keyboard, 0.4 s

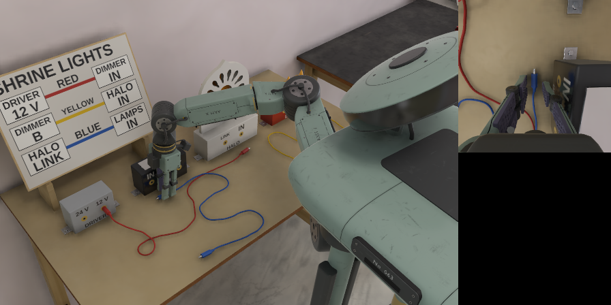R -185 1010 1054, -7 100 -6, -64 0 77, 28. Base. Camera 1040, 0 64 77, 100 0 0

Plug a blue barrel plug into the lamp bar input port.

> f7
